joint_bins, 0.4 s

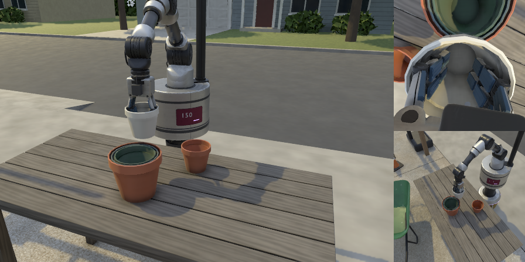R joints 35 41 80 0 57 0, 494 -321 234, 2 -2 -100, -57 -82 0, 59. Torso joints 22. Camera 1500 -553 626, -84 37 -39, 40 92 0

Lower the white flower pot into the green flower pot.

126 183 21 127 180 127 208 128
